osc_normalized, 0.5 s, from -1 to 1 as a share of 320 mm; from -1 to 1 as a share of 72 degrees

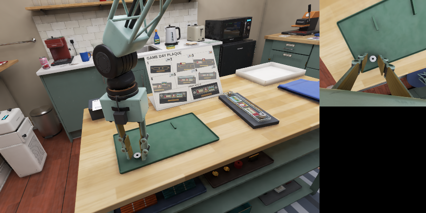R 779 581 31, 0 0 -100, -50 -87 0, 43. Camera 331 615 464, 83 -26 -50, -34 -94 -9

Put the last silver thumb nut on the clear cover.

[0.000, 0.000, 0.000, 0.000, 0.000, 0.000, 0.83]
